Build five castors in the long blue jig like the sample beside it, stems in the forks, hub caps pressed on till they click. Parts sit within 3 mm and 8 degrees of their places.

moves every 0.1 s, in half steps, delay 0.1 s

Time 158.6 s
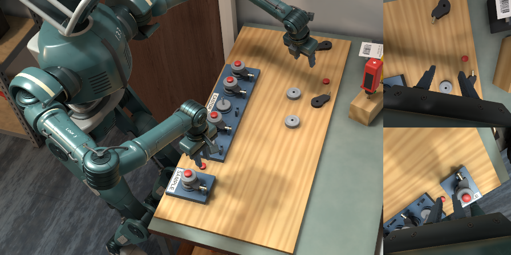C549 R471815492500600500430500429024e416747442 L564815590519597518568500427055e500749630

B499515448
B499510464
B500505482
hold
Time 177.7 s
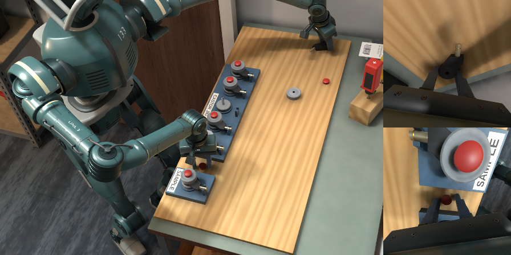C549 R469838506500600500400500500035e415763459 L590837636524597510459500591040e507755631

L500500500500500500490
L500500500500500500490
hold
R500496500 L500496500
R500476500 L497474499500496500500
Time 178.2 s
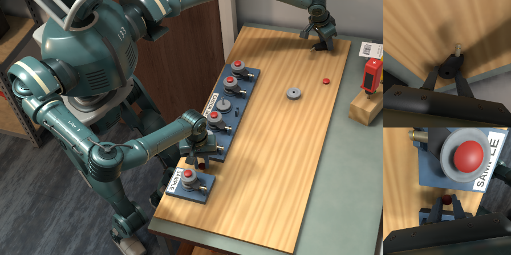C549 R469838506500600500400500500023e415763459 L590837636524597510459500591040e507755631

R501450504500496500500 L492448497500492500500
R506422510499484498500 L477430485500482500500
R511408524500472500500 L461428470500470500500
R520420541500468500500 L436438452500456500500
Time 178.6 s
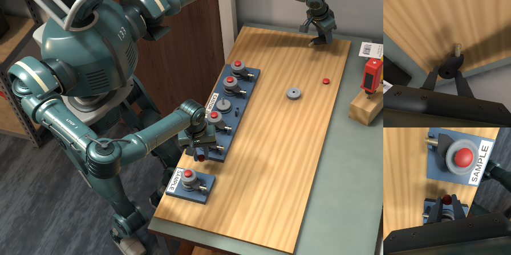C549 R470826508500600500400500492023e415757458 L586826634523596513451500587040e505750636

R525444555500472500500 L415450436500446500500
R524472551500482500500 L403464426500438500500
R519490538500490500500 L394474421498430501500
R510500520 L389486418499424503500
